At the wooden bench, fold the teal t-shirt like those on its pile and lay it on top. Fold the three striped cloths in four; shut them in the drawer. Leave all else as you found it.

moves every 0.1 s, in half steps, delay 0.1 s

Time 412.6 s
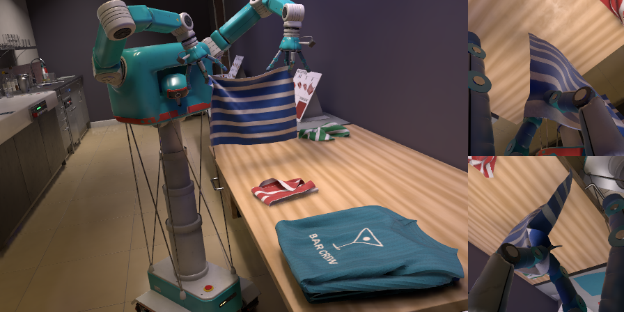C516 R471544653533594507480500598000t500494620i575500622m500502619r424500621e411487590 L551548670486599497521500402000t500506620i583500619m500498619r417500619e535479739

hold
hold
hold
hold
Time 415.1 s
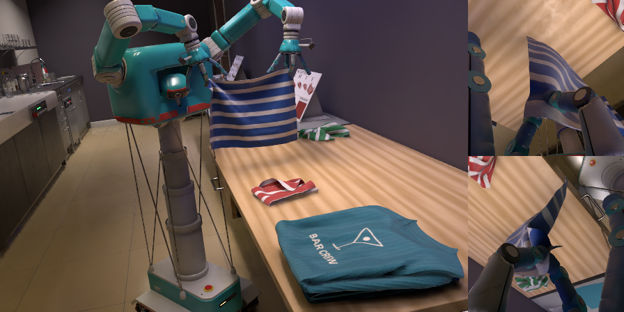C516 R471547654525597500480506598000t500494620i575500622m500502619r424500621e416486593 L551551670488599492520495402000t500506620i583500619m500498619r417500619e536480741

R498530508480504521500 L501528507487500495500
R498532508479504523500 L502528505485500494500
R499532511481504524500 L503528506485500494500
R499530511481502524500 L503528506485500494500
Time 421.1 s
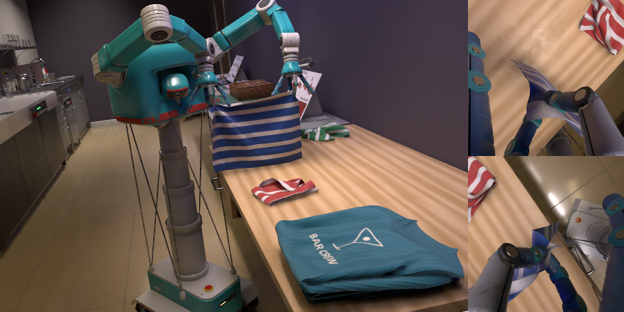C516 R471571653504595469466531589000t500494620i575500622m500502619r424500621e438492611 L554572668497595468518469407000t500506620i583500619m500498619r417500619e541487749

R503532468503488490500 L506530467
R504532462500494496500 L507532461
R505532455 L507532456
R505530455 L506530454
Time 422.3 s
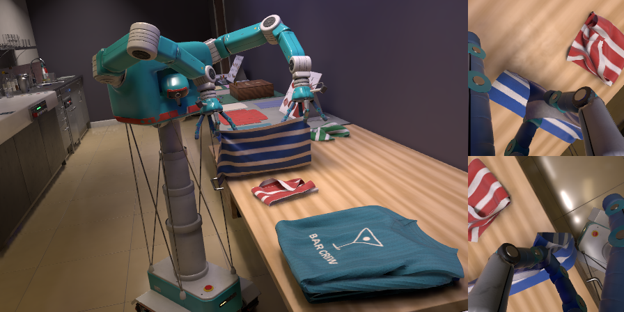C516 R476592624513594469461534586000t500494620i575500622m500502619r424500621e428505593 L559594639498594466518467407000t500506620i583500619m500498619r417500619e543508721

R505528455494500499500 L507528452495500497500
R506528454 L507526452494500499500
R507526452496500498500 L507524452494500499500
R506524451494500499500 L507524452494500499500
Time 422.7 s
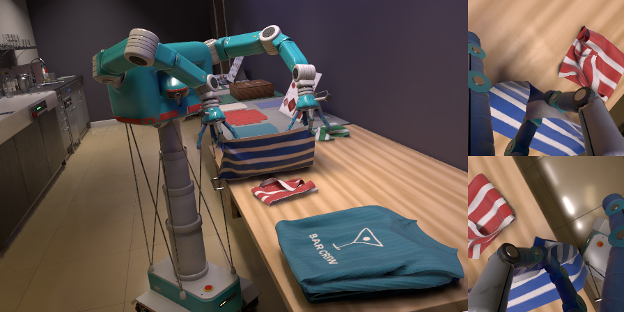C516 R478598615513593466461537584000t500494620i575500622m500502619r424500621e427509591 L561600630498593463518464408000t500506620i583500619m500498619r417500619e540518712

R507522452492500498500 L506522449492500498500
R507524452492500498500 L509522448490498497500
R506522458490500497500 L508522455490498497500
R500516491488500498500 L502516492488500496500
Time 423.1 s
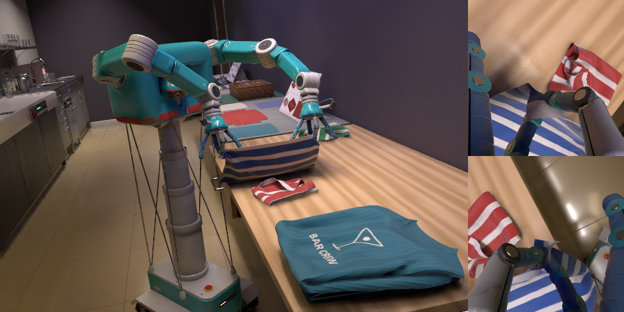C516 R480604602514591460462542582000t500494620i575500622m500502619r424500621e425513588 L563606617500591458518458411000t500506620i583500619m500498619r417500619e534530703

R494510528486500497500e531508523 L496510529484500496500
R491504552484500496500e540506532 L494504554484498496500
R490502558486500497500e540510535 L488504561486498497500
R488508557488502498500e541514538 L487508559488498498500
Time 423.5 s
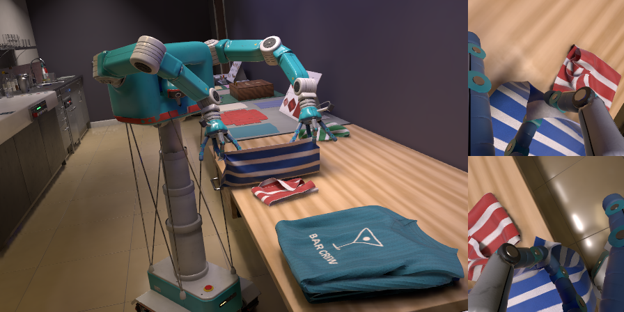C516 R479607608516586451463551577000t500494620i575500622m500502619r424500621e430515592 L562609623502586448517449416000t500506620i583500619m500498619r417500619e539529709

R488512557488502498500 L488514557488500498500
R493514553488500498500 L490516553489500499500
R491516547489500499500 L491516547489500499500
R491516534491500500500 L493514535492500498500
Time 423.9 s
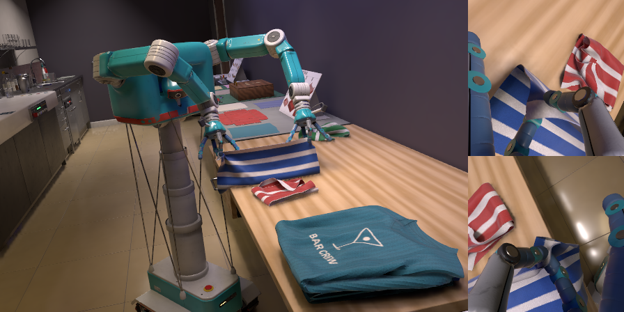C516 R478610618516581444464558573000t500494620i575500622m500502619r424500621e439519601 L560612633504581442517442420000t500506620i583500619m500498619r417500619e544522720

R495512522494500499500 L494512524496500500500
R498504512 L497504514
R497500505
hold
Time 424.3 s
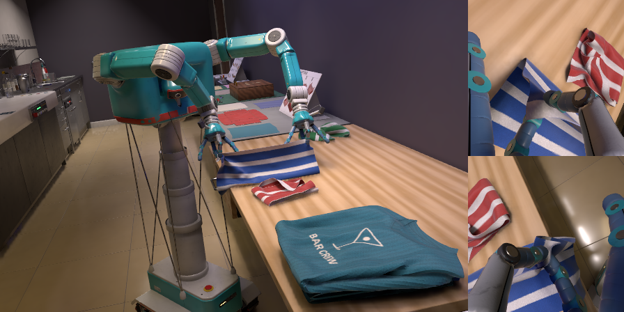C516 R476613623517579441464561571000t500494620i575500622m500502619r424500621e443523606 L559615639504579438516439423000t500506620i583500619m500498619r417500619e546521723

hold
R499496502
hold
hold
hold
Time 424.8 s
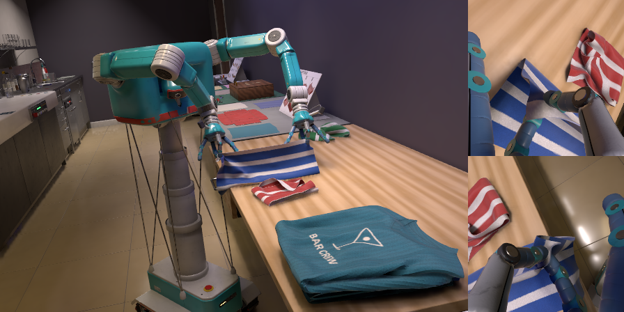C516 R476613624517579441464561571000t500494620i575500622m500502619r424500621e443523606 L559614639504579439516439423000t500506620i583500619m500498619r417500619e546521723

R498502508498502499500 L499502506498500499500
R496506516499502497500 L497508514
R493510521498502495500 L496514520498498499500
R493514526498504495500 L494514524496498498500
R491518529498504495500 L493518526
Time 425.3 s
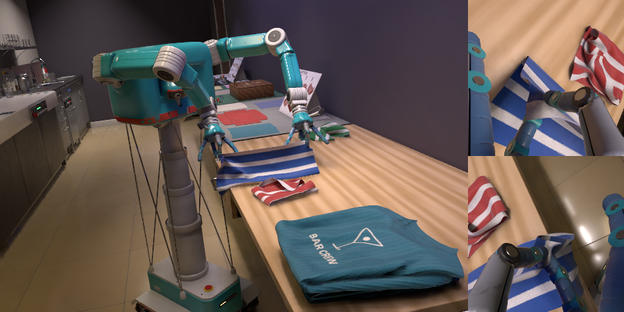C516 R476614626517578440466562571000t500494620i575500622m500502619r424500621e444525608 L559616641504578438516438423000t500506620i583500619m500498619r417500619e546521723

R493518530497504492500 L495518527498500499500
R493518530 L494520528496500500500
R493520530498502495500 L492520528
R493520530498502495500 L494522528498500499500
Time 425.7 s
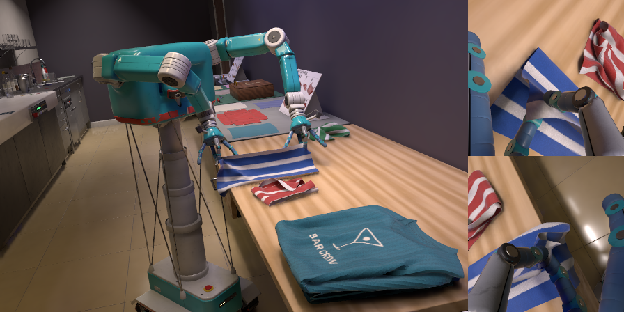C516 R474619632519577439471564571000t500494620i575500622m500502619r424500621e447531612 L557621647505577436516436425000t500506620i583500619m500498619r417500619e546521723

R492520532498502495500 L492520528496500498500e505512512
R491520529498502495500 L492520528e509520518
R494522528498502495500e504518514 L493520526497500501500e508524523
R494526524497502496500 L495522522496500500500e508530523
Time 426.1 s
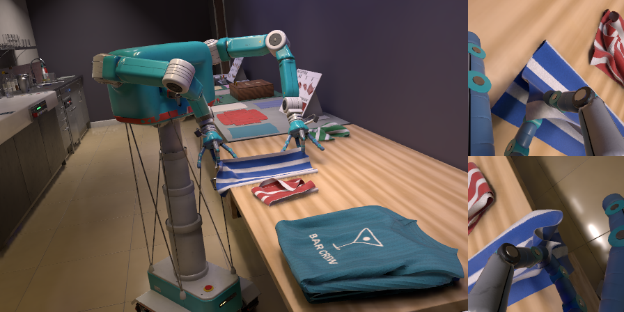C516 R473624639521575437475566571000t500494620i575500622m500502619r424500621e449537618 L556626653505575434516435426000t500506620i583500619m500498619r417500619e547523725

R494528520497502496500 L497524519e507530522
R495528518 L495526513499500497500e503528515
R496524512 L498522508
R496518507 L497516505
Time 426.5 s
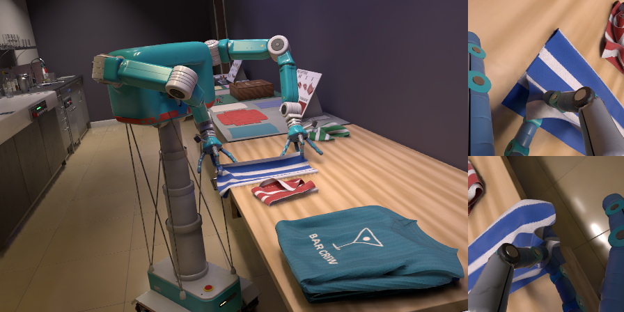C516 R472630643522574437477567570000t500494620i575500622m500502619r424500621e450543623 L555632657506574433515433427000t500506620i583500619m500498619r417500619e548529729

R498512504 L498510504
R499506502 L499504502500498500500
hold
hold
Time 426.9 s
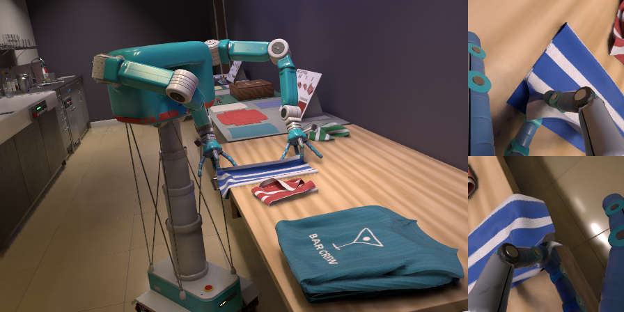C516 R472634644522574437477567570000t500494620i575500622m500502619r424500621e449546624 L555635657506574433515433427000t500506620i583500619m500498619r417500619e548532730

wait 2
Rt500517487i504500499m500477480r497500499 Lt500485488i504500497m500522480r496500497
Rt500502496i513500494m500496495r488500493 Lt500499498i507500495m500503496r493500495
Rt500488502i516500491m500516503r484500491 Lt500513503i512500491m500485504r488500491
Rt500485503i512500492m500521505r485500491 Lt500516504m500480505
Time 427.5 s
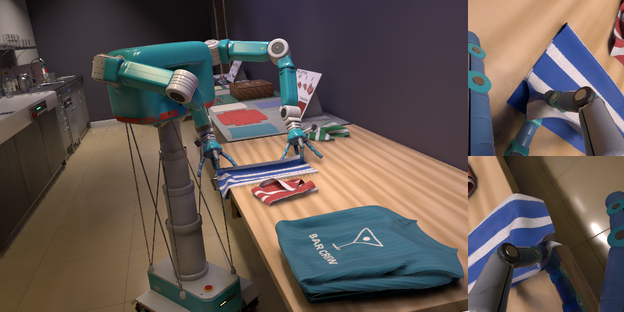C516 R472634644522574437477567570000t500493620i580500620m500502619r421500620e449546624 L555635657507574433516433427000t500506619i584500618m500497619r416500618e548532729

Rt500485503i507500494m500523506r489500492 Lt500516504m500479505r493500494
Rt500493502m500511503 Lt500507501m500489502r497500497
Ri504500497 Li503500497m500497500r497500497
Rt500501500i504500497m500499500 Lt500499500i502500498
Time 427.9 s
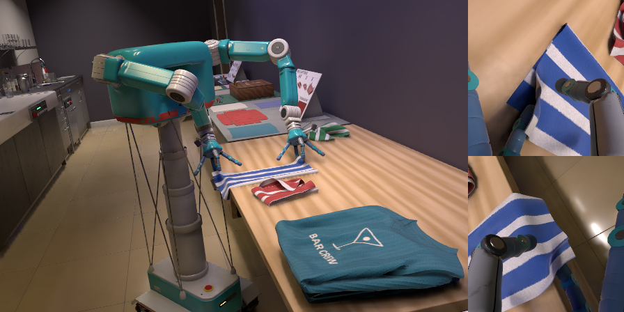C516 R472634644522574437477567570032t500477623i590500614m500522623r405500610e449546624 L555635657507574433516433427032t500523623i594500610m500477623r406500611e548532729

Lm500501500
Ri503500497 Li503500498
Ri503500497
Ri503500497 Li502500498
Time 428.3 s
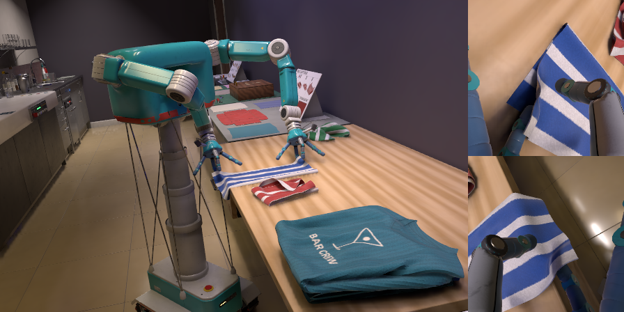C516 R472634644522574437477567570030t500478623i593500611m500522623r404500609e449546624 L555635657507574433516433427031t500522623i595500610m500478623r404500608e548532729

Rm500501500
R496494512i503500497 L497494510
R491488525t500498500i503500497m500502500e501512507 L495490522t500501500m500499500
R486482535e495522504 L492484537e509486530
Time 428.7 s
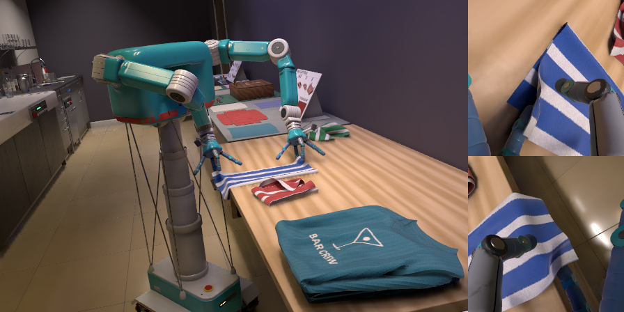C516 R472634645522574437477567570031t500478623i593500611m500522623r404500609e450546625 L555635658507574433516433427031t500522623i596500608m500478623r404500608e548532730

R483478541t500498500m500502500e494528503 L490480545t500502500m500498500e508484545
R479476527505494491500t500498500m500502500e493512492 L489472546504500500500e510470537
R475474509510486481500t500498500m500502500e493490474 L490468545508502502500t500502500m500498500e505458525
R469472495513482475500t500498500m500502500 L491462538510502503500e501450519
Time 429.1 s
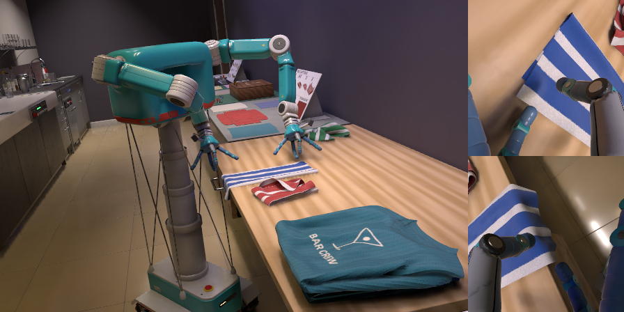C516 R468630652525574438477567571035t500476623i593500612m500524623r404500609e448550625 L553632667507575434516434426034t500524623i596500608m500477623r404500608e550527737

R465474493514482473500t500498500m500502500 L490462536512500502500t500502500m500498500
R463476492516482474500t500497500m500503500 L493460535512500502500
R464478490516482474500t500498500 L495458531512502502500t500502500m500498500
R468484492513482475500t500497500m500503500 L494460528512500502500
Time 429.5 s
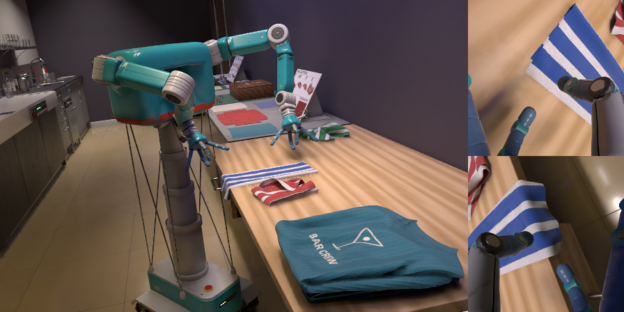C516 R462625651547574451479563575040t500473623i593500612m500526623r404500609e447546617 L552624675506580441516441421038t500526623i596500608m500475623r404500608e549515739

R474492493510480476500 L493462526512500504500
R480498491501476480500t500497500m500503500 L493466526510498503500m500499500e494464515
R485500490492472485500 L493468526509496500500m500499500e496470525
R489504487486470488500t500498500m500503500 L492468523509496500500e496476525
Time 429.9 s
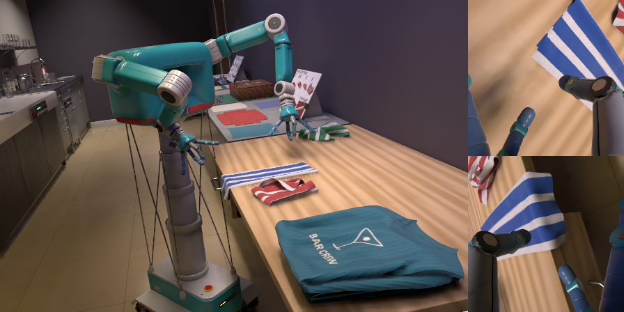C516 R456623649566567465478561576046t500470623i593500612m500529623r404500609e445545613 L551616681504585448518448416040t500527623i596500608m500473623r404500608e548505741

R489508483485472490500m500501500 L493470521508496502500t500501500m500499500e495476527
R492510477486472488500t500497500m500503500e499510502 L494470520508498502500e494478524
R492514476486470488500t500499500m500501500e469528461 L494472520509496500500m500499500e494478524
R494516472485470490500t500497500m500504500e431544416 L492470519509496500500e496480525
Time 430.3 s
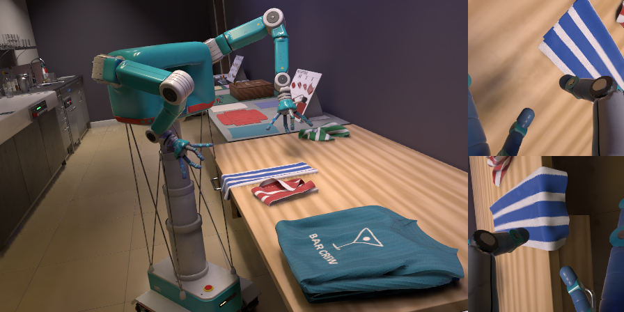C516 R455625645578558475468571563050t500468623i593500612m500532623r404500609e446546616 L550610686505589454521454414042t500528623i596500608m500473623r404500608e546499747

R493518471484472487500t500499500m500501500e409544402 L491472518509496500500t500501500m500499500e491480520
R496516473484470487500t500497500m500504500e409536416 L492474519509496500500e492480519
R498516478484470487500t500499500m500501500e417524434 L495474518509496500500e492482516
R500516482484474483500t500497500m500503500e429524454 L495476518509496500500e493484517
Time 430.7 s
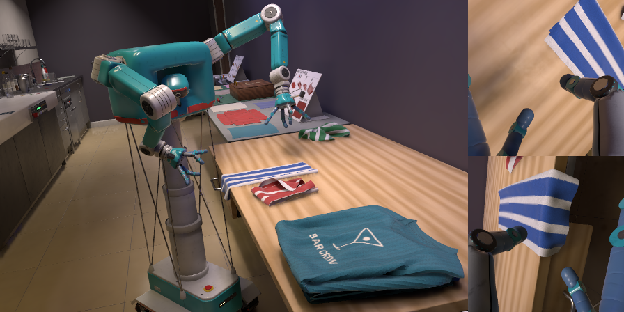C516 R454628639587548488462580546055t500465623i593500612m500534623r404500609e429554597 L548605690507591460524460412044t500528623i596500608m500472623r404500608e545495752

R500518482484478478500t500499500m500501500e440532473 L494476515508496502500e494486515
R501520485484482475500t500498500m500502500e451536486 L493478514510496503500e493486514
R503522486483482473500e460538495 L493478514510496503500e492486511
R505524487483482473500t500498500m500502500e465538502 L493478514508496502500e492486511
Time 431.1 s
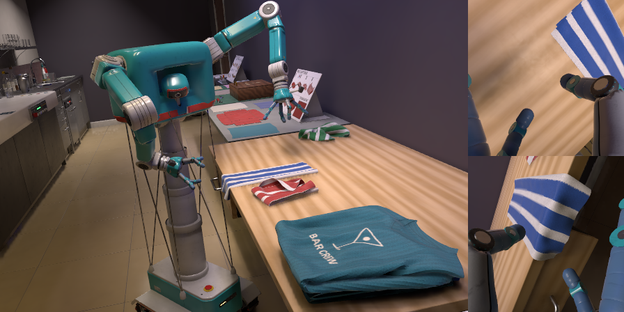C516 R455633636594533498469590529059t500463623i593500612m500536623r404500609e416561590 L547600694507594467527466410044t500529623i596500608m500471623r404500608e543491756

R507526486482484475500t500499500e471536507 L493480514508496502500t500501500m500499500e493488512
R508526489484484475500t500499500m500502500e472538510 L493480514510496503500e496492512
R510528489484482474500t500499500e470540514 L492480511509496505500e495496513
R508528489484484475500e469542515 L493482510507496504500e498498512
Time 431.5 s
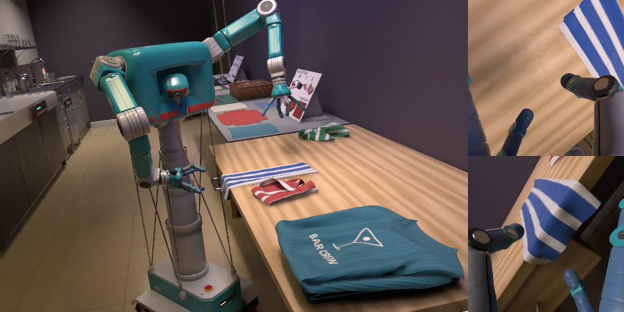C516 R457637633598517506483597515062t500462623i593500612m500538623r404500609e409569591 L546596696506596472530472409045t500529623i596500608m500471623r404500608e542489758

R509526491484486478500t500499500e471540516 L492484507508496502500e499500511
R507520495489488483500e478532516 L492488507506498501500e500504509
R506514497493492487500e485524512 L494492506504498502500e502506510
R503506499497496494500e491514509 L498494504e501504507
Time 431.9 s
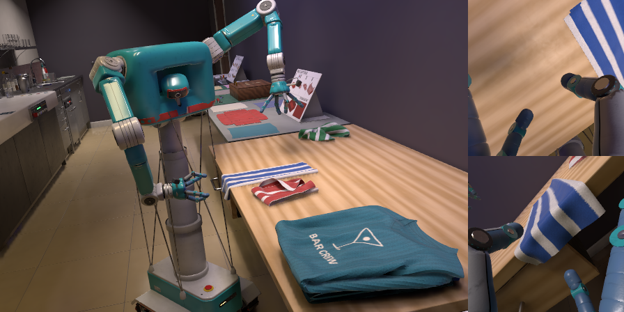C516 R459644631598499518501600502064t500461623i593500612m500539623r404500609e403577595 L544593698504598479534478408046t500530623i596500608m500471623r404500608e541489761

Le501502503
R500498500
hold
hold
hold
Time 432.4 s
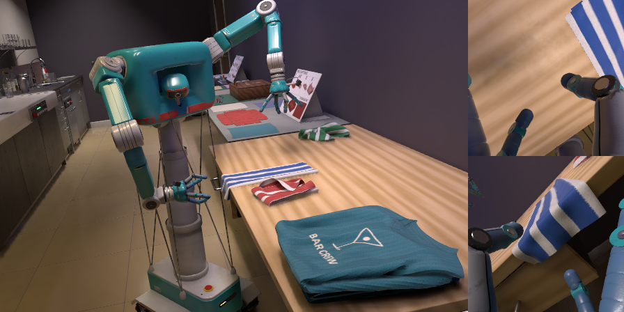C516 R460645631598497520503600501064t500461623i593500612m500539623r404500609e402579596 L544593699504598479534479408046t500530623i596500608m500471623r404500608e541489762

hold
L499502502e504518509
R500496500e501502494 L499508502e509536521
Re502504488 L499514502e509548525
Re503506486 L499520502e508552523
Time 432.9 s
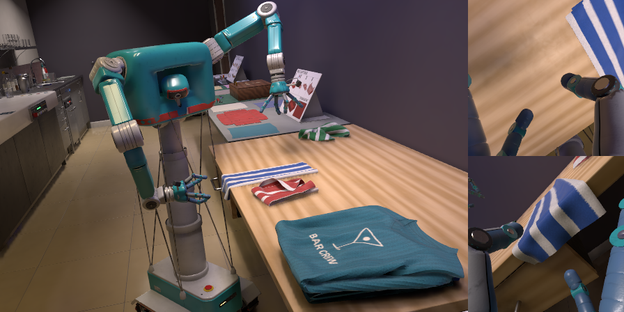C516 R460645631598497520503600501064t500461623i593500612m500539623r404500609e402579595 L544594699504598479534479408046t500530623i596500608m500471623r404500608e542493764

Re505508482 L499524502e508554520
Re504508480 L500528500e507558517
R500496500e504508480 L500534500e506562514
Re504508480 L499536502500500500500e506562514
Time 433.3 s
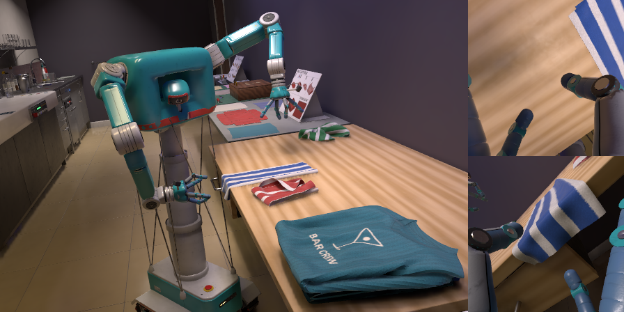C516 R459645631598497520503600501064t500461623i593500612m500539623r404500609e403581591 L544600699504598479534479408046t500530623i596500608m500471623r404500608e544505769

Re504510480 L499538502e506562514
Re504512480 L499538502e505564512
R500496500e504512480 L499538502e505564512
Re503512481 L499538502e505564512
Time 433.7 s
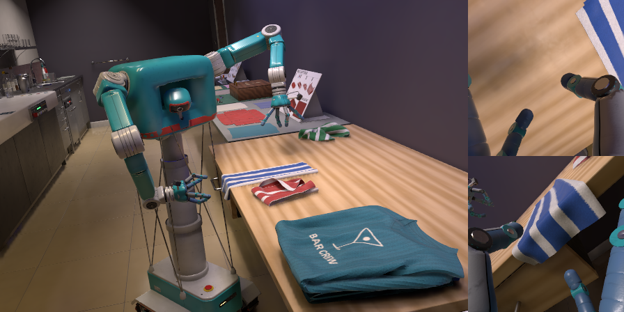C516 R460645631598497520503600501064t500461623i593500612m500539623r404500609e404583587 L544609699504598479535479408046t500530623i596500608m500471623r404500608e545518772

Re502512483 L499536502e504560509
Re504512484 L500532500e504556509
Re503510486 L498530499e503554508
R500498500e501510489 L497526501e503548508
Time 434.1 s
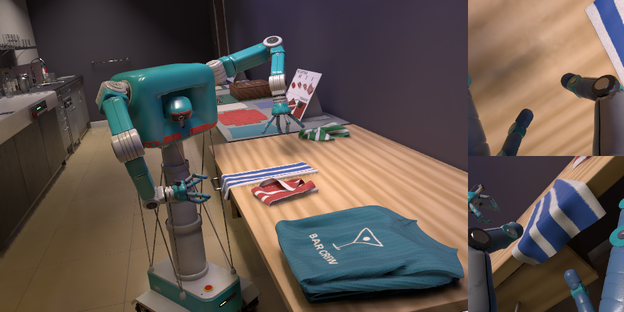C516 R460645631598497520503600501064t500461623i593500612m500539623r404500609e404585583 L544616699504598480535480408046t500530623i596500608m500471623r404500608e546531775

Re501508494 L499518502e503540508
Re500506496 L499512502e503532506
L499508502e502528505
Le501520503
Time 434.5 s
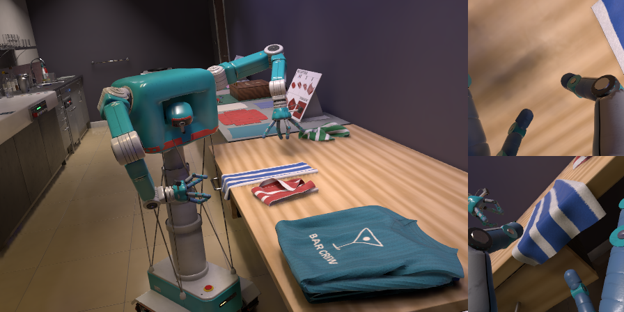C516 R460645631598497520503600501064t500461623i593500612m500539623r404500609e405586581 L544622699504598479535479409046t500530623i596500608m500471623r404500608e546540776

hold
hold
R499500502
R503506504501500494500t500498500m500502500
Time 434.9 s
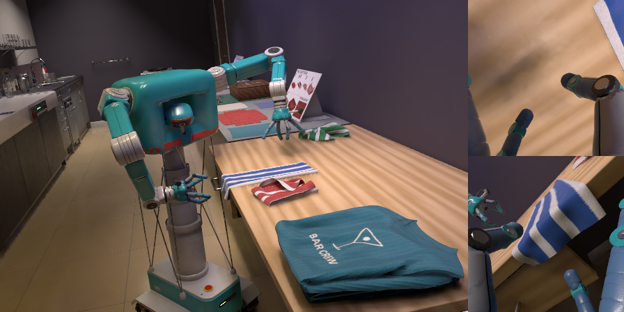C516 R460645631598497520503600501064t500461623i593500612m500539623r404500609e405586580 L544622699504598479535479409046t500530623i596500608m500471623r404500608e546542777

R505510507502502488500t500496500m500504500e485536510
R509516509503502481500e475554516
R512518511504502475500t500497500m500504500e474564524
R518516514503502472500t500497500m500503500e479566532
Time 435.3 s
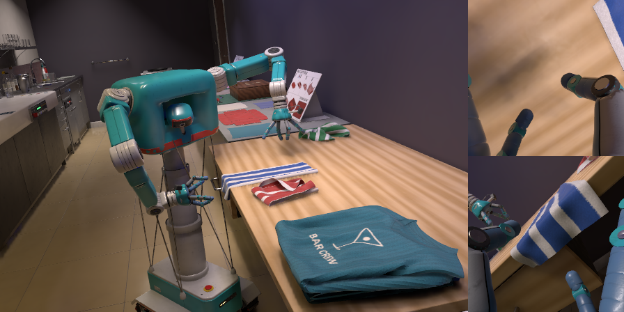C516 R461648632597485519514599503071t500457623i593500612m500542623r404500609e402593583 L544623699504598479535479409046t500530623i596500608m500471623r404500608e546543777

R520514513503502472500m500503500e483562536
R526510511504502475500t500498500e487556538
R528508510503500477500e494550537
R523506508502500483500e502536530
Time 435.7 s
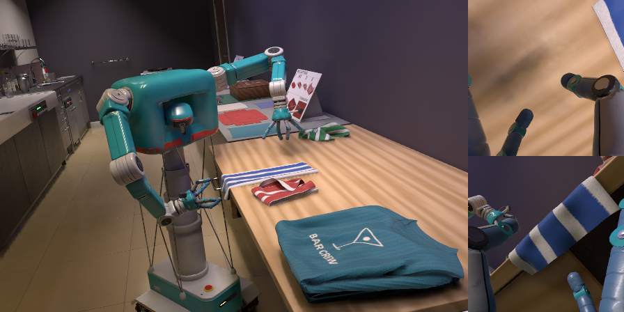C516 R467650635592466517534594506076t500455623i593500612m500545623r404500609e398606590 L544622699504598479535479409046t500530623i596500608m500471623r404500608e546542777

R513502505501500489500
R507498504
hold
hold
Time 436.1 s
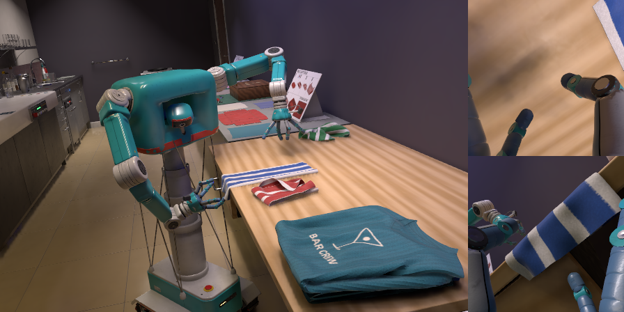C516 R470651636590459517540591507077t500455623i593500612m500545623r404500609e399611595 L544623699504598479535479409046t500530623i596500608m500471623r404500608e546542777

hold
R500498496
R501498489
R503496486
R504496484
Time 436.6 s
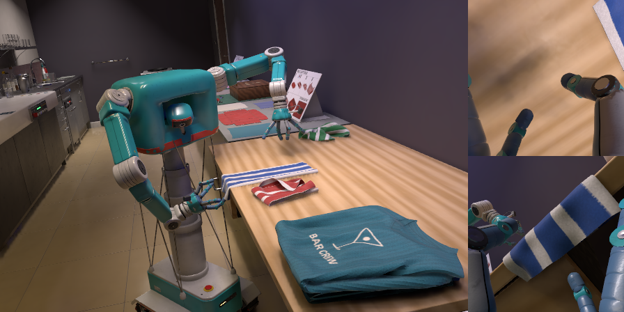C516 R470651634590459517540591507077t500455623i593500612m500545623r404500609e399611594 L544623699504598479535479409046t500530623i596500608m500471623r404500608e546542777

R508496481
R509496482
R515494490
R518494496t500501500m500499500
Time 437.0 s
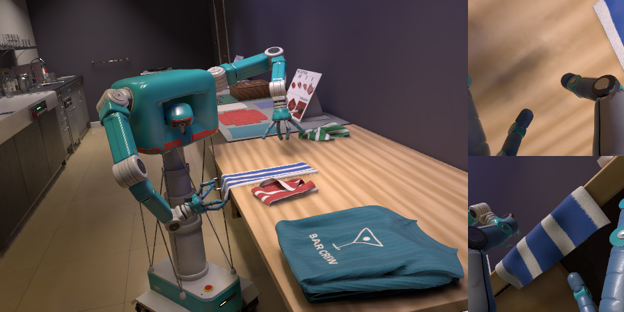C516 R471650631590459517540591507077t500455623i593500612m500545623r404500609e399610593 L544623699504598479535479409046t500530623i596500608m500471623r404500608e546542777

R520492501t500505499i503500497m500493499r501500501
R518492505t500503500i504500497m500497500r500500499
R513486505t500505500m500495500
R508480502t500504500m500495500r499500499
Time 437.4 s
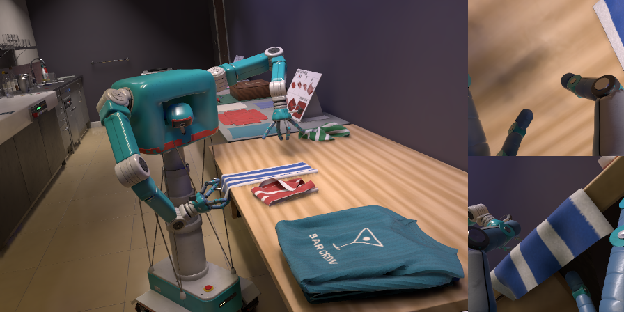C516 R476649630590459517540591507070t500458623i593500612m500541623r404500609e401609594 L544623699504598479535479409046t500530623i596500608m500471623r404500608e546542777

R497480501t500514497i501500499m500479495r501500500
R489484499t500505500i502500498m500495500r497500498
R480490499t500504501m500496501
R478494502t500502501m500499502
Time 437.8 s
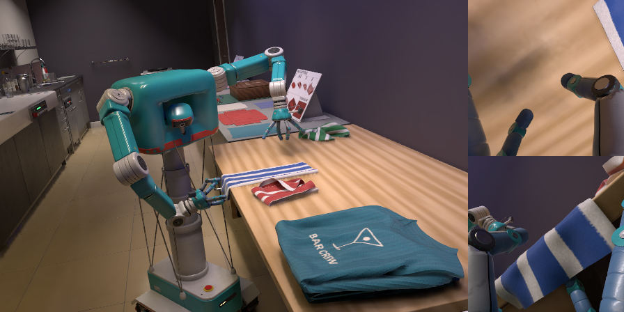C516 R475646630590459517540591507049t500467622i594500611m500530622r407500612e401607592 L544623699504598479535479409046t500530623i596500608m500471623r404500608e546542777

R482498509t500504501
R489498517t500505500m500495500
R492496519t500505500m500496500
R495496518t500505498i502500498m500493498r499500499e506504506
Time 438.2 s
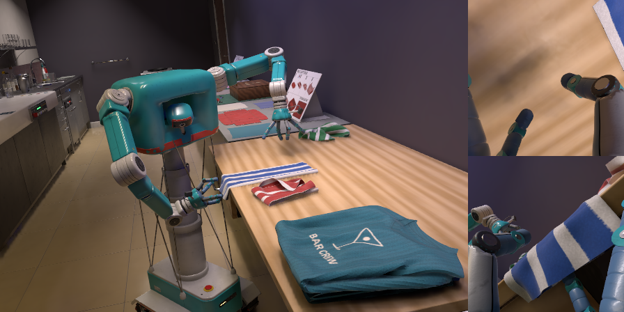C516 R472646633590459517540591507043t500471623i594500611m500527623r405500610e399607591 L544623699504598479535479409046t500530623i596500608m500471623r404500608e546542777

R497498514t500512495i500500499m500482493r501500501e508504506
R499498511t500502499i502500498m500497499r498500498
Rt500506498i501500499m500492497r500500499
Rt500495503i504500496m500509504r497500497
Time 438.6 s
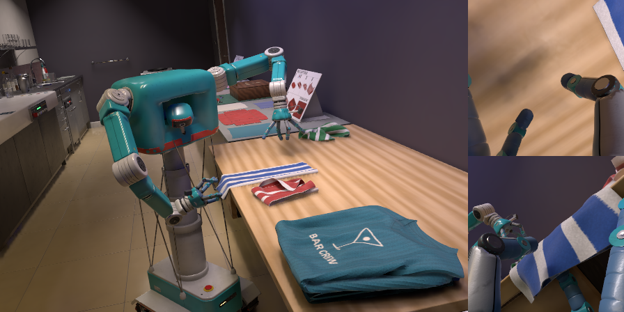C516 R471646635590459517540591507023t500480620i592500612m500516619r406500611e400608592 L544623699504598479535479409046t500530623i596500608m500471623r404500608e546542777

hold
Rr498500498
Rr498500498
Rm500501500
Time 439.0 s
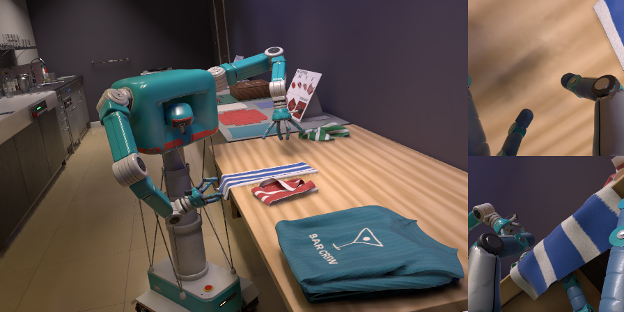C516 R471646635590459517540591507035t500475623i592500612m500524623r407500612e400608592 L544623699504598479535479409046t500530623i596500608m500471623r404500608e546542777

Rr498500498
Rr498500498
Rr496500496
hold
Rt500501500m500499500
R499496502t500503499m500496499
R499496502500500504500t500508497i502500498m500488496r498500498
R499494502499500506500t500502499i504500496m500498499r496500496
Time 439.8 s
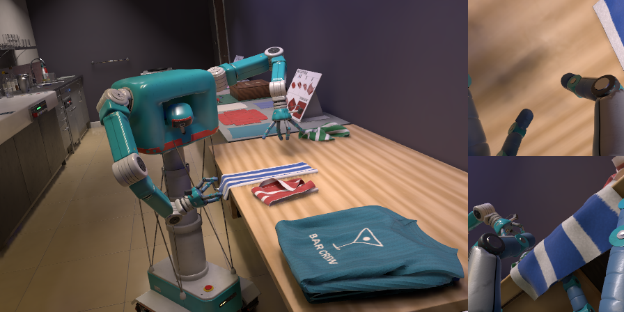C516 R471645636590460517540591507032t500477623i592500612m500523623r408500612e400608592 L544623699504598479535479409046t500530623i596500608m500471623r404500608e546542777

R498494504499500506500t500509497i503500498m500488495r497500498
R498496504499500506500t500500502i505500496m500501502r495500496
R499496502499500506500t500501502m500500502
R501494503499500506500t500500502m500501503
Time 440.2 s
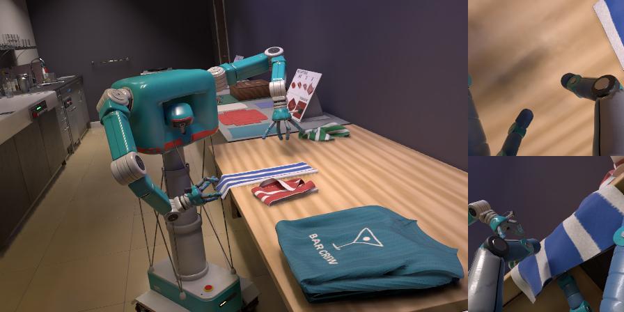C516 R471645636592464517536593506018t500483621i594500611m500514620r406500611e399606590 L544623699504598479535479409046t500530623i596500608m500471623r404500608e546542777

R501494503499500506500t500502499i501500499m500497499
Rt500511495i498500501m500484492r501500501
R499496502499500502500t500503501i500500499m500497501r500500499
R499496502499500502500t500505498i500500499m500493497r501500500
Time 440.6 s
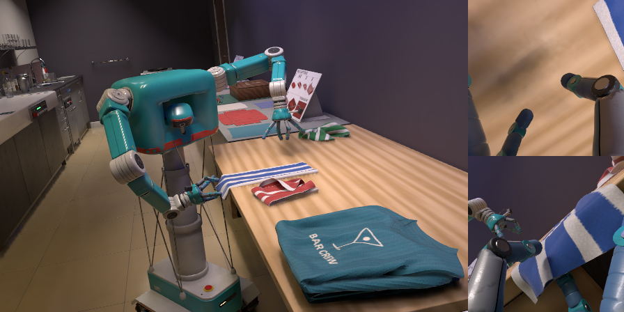C516 R472645636593468517532595505008t500488620i594500611m500509619r404500609e399604589 L544623699504598479535479409046t500530623i596500608m500471623r404500608e546542777

Rt500510494i499500500m500486491r503500502
Rt500500501i504500497m500502501r498500498
Rt500505498i503500497m500492496r497500498
Rt500514491i501500499m500481486r499500499
